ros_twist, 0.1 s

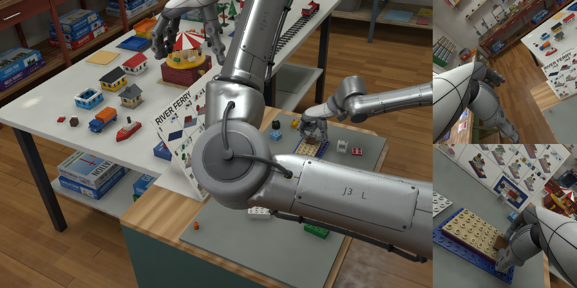R 554 -533 55, 0 0 -100, 100 -5 0, 11, tips 16 30 121, 18 68 123, 7 47 80, -11 44 71. L 674 -5 599, 0 0 -100, -100 0 0, 104, tips 9 10 133, 25 -112 135, 6 -113 135, -11 -113 131. Base. Camera 293 661 957, 37 -71 -60, -90 -42 -6

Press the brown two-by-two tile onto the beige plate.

right_twist: {linear: {x: -0.004, y: -0.007, z: -0.035}, angular: {x: 0.00, y: 0.00, z: 0.00}}
right_gripper: {position: 0.009}
right_thumb: {thumb_x: -0.001, thumb_y: 0.025, thumb_z: -0.012}
right_index: {index_x: 0.001, index_y: -0.032, index_z: -0.002}
right_middle: {middle_x: 0.001, middle_y: -0.004, middle_z: -0.017}
right_ring: {ring_x: 0.000, ring_y: 0.006, ring_z: -0.015}
left_twist: {linear: {x: 0.000, y: 0.000, z: 0.000}, angular: {x: 0.00, y: 0.00, z: 0.00}}
left_gripper: {position: 0.104}
left_thumb: {thumb_x: 0.000, thumb_y: 0.000, thumb_z: 0.000}
left_index: {index_x: 0.000, index_y: 0.000, index_z: 0.000}
left_middle: {middle_x: 0.000, middle_y: 0.000, middle_z: 0.000}
left_ring: {ring_x: 0.000, ring_y: 0.000, ring_z: 0.000}
cmd_vel: {linear: {x: 0.000, y: 0.000}, angular: {z: 0.00}}
